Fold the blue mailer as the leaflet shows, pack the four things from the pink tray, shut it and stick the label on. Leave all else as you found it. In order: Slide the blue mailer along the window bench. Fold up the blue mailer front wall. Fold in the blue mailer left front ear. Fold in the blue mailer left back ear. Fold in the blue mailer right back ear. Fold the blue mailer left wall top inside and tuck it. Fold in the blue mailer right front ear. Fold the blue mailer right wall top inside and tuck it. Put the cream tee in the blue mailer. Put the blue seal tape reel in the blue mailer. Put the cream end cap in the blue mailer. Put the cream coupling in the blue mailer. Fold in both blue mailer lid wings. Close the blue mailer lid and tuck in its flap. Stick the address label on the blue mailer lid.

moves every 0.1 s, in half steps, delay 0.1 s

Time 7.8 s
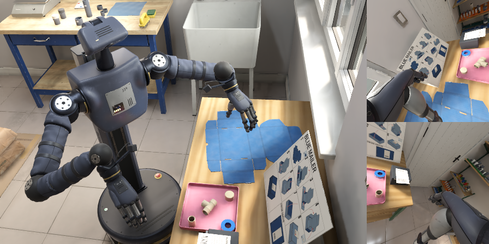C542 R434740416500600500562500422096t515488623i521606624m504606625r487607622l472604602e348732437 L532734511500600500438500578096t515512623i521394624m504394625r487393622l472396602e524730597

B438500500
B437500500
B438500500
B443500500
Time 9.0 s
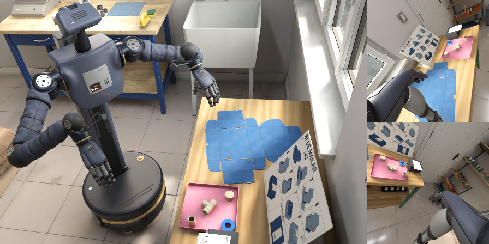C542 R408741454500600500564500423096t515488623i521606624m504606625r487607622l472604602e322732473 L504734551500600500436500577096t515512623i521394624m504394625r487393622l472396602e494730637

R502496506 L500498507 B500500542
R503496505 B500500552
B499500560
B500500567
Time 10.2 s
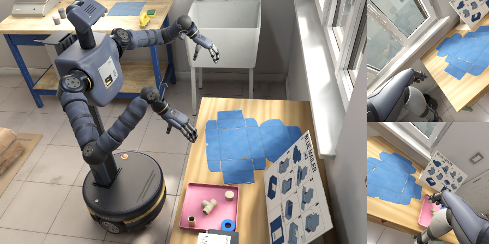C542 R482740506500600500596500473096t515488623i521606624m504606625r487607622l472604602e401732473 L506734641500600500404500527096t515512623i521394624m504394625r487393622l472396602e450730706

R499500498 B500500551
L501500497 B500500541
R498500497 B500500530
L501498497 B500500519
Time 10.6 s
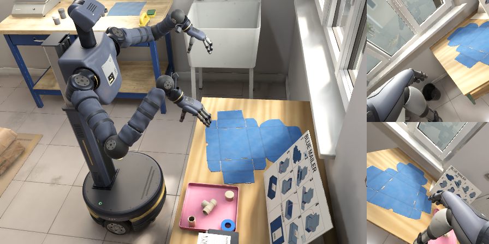C542 R493740522500600500599500485096t515488623i521606624m504606625r487607622l472604602e417732479 L500734659500600500401500515096t515512623i521394624m504394625r487393622l472396602e435730716

hold
R498500497 L499500496
hold
hold
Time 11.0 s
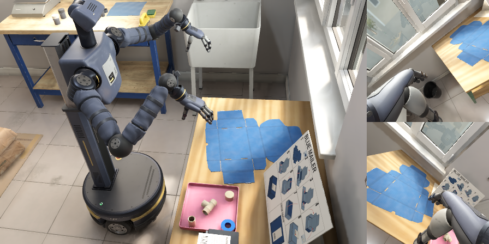C542 R494740524500600500599500487096t515488623i521606624m504606625r487607622l472604602e418732480 L499734660500600500401500513096t515512623i521394624m504394625r487393622l472396602e434730717

hold
hold
Lt505497501i500497499m500499500
Lt534476502i501487494m500492499r500497499
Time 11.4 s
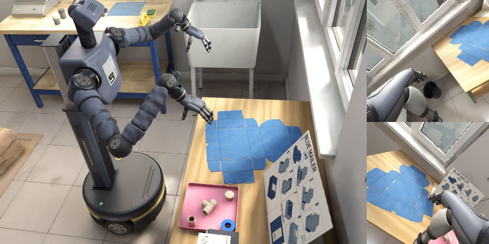C542 R494740524500600500599500487096t515488623i521606624m504606625r487607622l472604602e418732479 L499734660500600500401500513096t516511623i521394624m504394625r487393622l472396602e434730717

Lt556446489i503478488m500478495r499488496l498496497
Lt551421468i505469477m500465486r497476488l494493495
Lt514414454i504475480m500469484r496473484l491487489
Lt485436462m500481487l491485486
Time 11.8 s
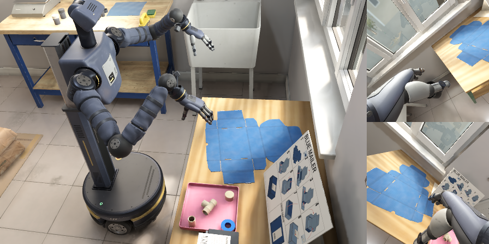C542 R494740524500600500599500487096t515488623i521606624m504606625r487607622l472604602e418732479 L499734660500600500401500513055t579431595i525364605m504358613r485369610l467391599e434730717

Lt478465478i501494494m500490491r498490492l494489489
Lt488488493i501497496m501493493r499492492
Lt493496499i501497496r499494493l498496496
Rt505503501i500503499 Ll498495494
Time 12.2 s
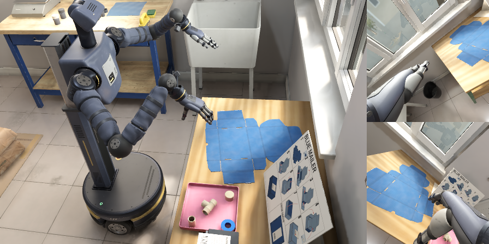C542 R494740524500600500599500487096t515488623i521606624m504606625r487607622l472604602e418732479 L499734660500600500401500513030t558397574i527357598m505347603r483356599l461381591e434730717

Rt534524502i501513494m500508499r500503499 Lt497499500i500499499
Rt557554489i503522488m500522494r499512496l498504497
Rt551579468i505531477m500535486r497524488l494507495 Lt501500499
Rt513587454i504525480m500531484r496527484l491513489 Lt501500500
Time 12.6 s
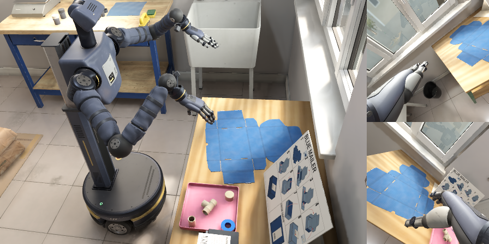C542 R494740524500600500599500487075t573539613i524628612m504630619r486620617l470606601e418732479 L499734660500600500401500513030t555396574i527356597m505347602r482355597l460379588e434730717

Rt485564462m501520487r497519487l491515486
Rt477534480i501506494m501511490r498510492l494511489
Rt489510494i501503496m500507493r499508492 Lt501500500
Rt493504499i501503496l498504496
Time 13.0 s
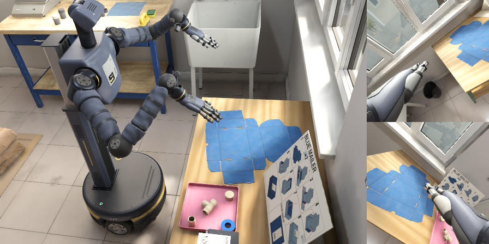C542 R494740524500600500599500487030t559602575i526642599m505652604r483641602l462618591e418732479 L499734660500600500401500513030t557396574i527356597m505347602r482355597l460379588e434730717

R503506498l498505494 L500508493493502497500t499500500
R511518495501500497500i500501499 L499522479486508493500t497499500
R516528495502498496500t499501500 L500534467477512486500t496499500
R519532492503498493500t501500499 L500540457470514484500t499499500
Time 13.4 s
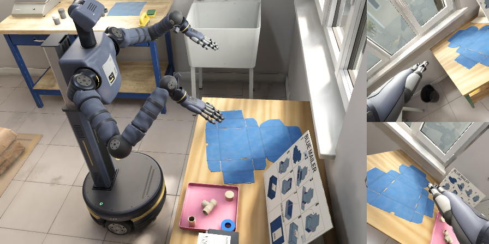C542 R496744523501600501599499487030t556604575i527644597m504654602r483644598l460621588e417734479 L499738655505599490402507518029t555396574i527356597m505347602r482355597l460379588e429734719

R521536491503498493500t499501500 L502542444466518481500l501500500
R521538491501498494500 L504544428463520476500l501500500
R522544490501496494500t499500500 L507540412463520472500
R526550488500494493500t501500500 L511534400468520469500l499500500
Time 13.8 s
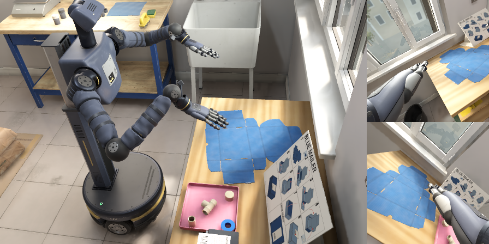C542 R501752521506600502599495489030t555604574i527644597m504654602r483645598l460621588e414738479 L501747639518591463408529527029t555396574i527356597m505347602r482355597l461380589e420746717

R527556487497490492500 L514526393474520467500l499497496
R527558487497488492500 L517524391481518467500
R527558487496484491500 L523528392488514467500
R527556487493482490500l501500500 L525538395495510467500
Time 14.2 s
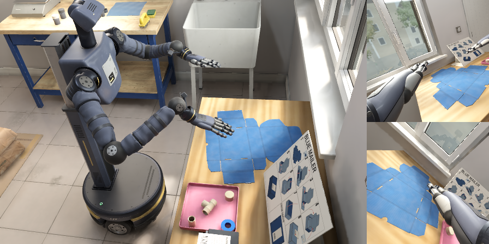C542 R507765518511599501599489499030t556604574i527644597m504654602r483645598l460621588e410742479 L505753615532578447423554533029t555396574i527356597m505347602r482355597l461379588e421762703

R527556487495480489500 L527554406503506472500
R528556489497480488500 L529574419509500477500
R530556490498482487500l499500500 L530586433515494486500
R530554490501484487500l499503496 L530592440520486494500
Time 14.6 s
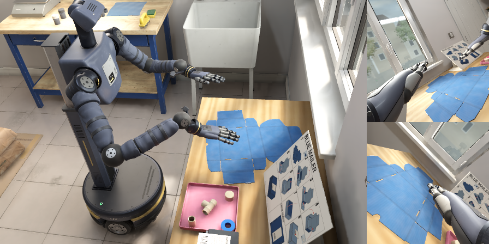C542 R514777516520598500597481514030t556604574i527644597m504654602r483645598l461620589e408746480 L512768597545575451433564537029t555396574i527356597m505347602r482355597l461379588e422773685

R527550490504486488500 L532592439523480506500
R523546492504490488500 L532588429525474517500e508528373
R520542494505494490500 L534572423523472521500e534502387
R517540494505494490500 L532556424521472522500e556478406
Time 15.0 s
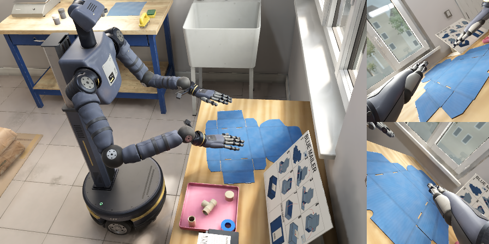C542 R519787514527596505594472521030t556604574i527644597m504654602r483645598l461621588e407750482 L519787582543586473421551535029t555396574i527356597m505347602r482355597l461379588e424779660

R517536494503496491500 L530542433519472521500e559468414
R515532497505496492500 L526530440516476521500e548466416
R511524498 L516518459510484515500e535470439
R505510497501500497500 L507506481e517484475
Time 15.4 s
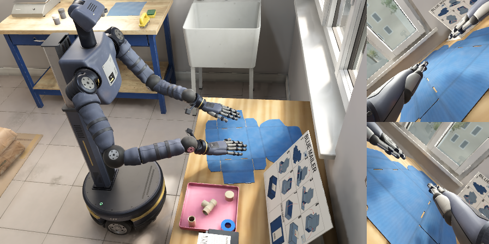C542 R523794513532594509591466523030t556604574i527644597m504654602r483645598l461621588e408751484 L524794570533594490410535526029t555396574i527356597m505347602r482355597l461379588e434772643

hold
L499498503500500500500
L499500503
hold
